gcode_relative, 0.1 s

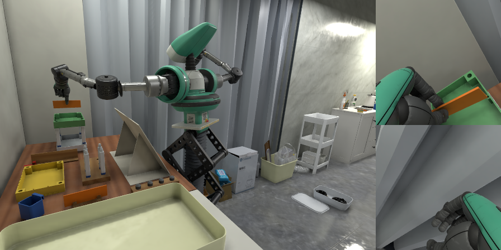R 290 -464 462, 1 0 -100, 91 -40 1, 20, tips 15 29 124, 21 65 126, 4 64 125, -12 65 121, -27 67 109. L 638 405 281, 10 -7 -99, -88 47 -12, 0, tips 16 -37 124, 17 -50 125, 6 -45 63, -10 -43 56, -22 -42 51. Base. Camera -577 1099 479, 47 -85 -25, -87 -50 4

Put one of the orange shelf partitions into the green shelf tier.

T1 G91 G1 X0.0 Y0.0 Z0.0 A0.0 B0.0 C0.0 S20.6
T2 G91 G1 X2.6 Y-2.1 Z-9.6 A0.0 B0.0 C0.0 S0.4
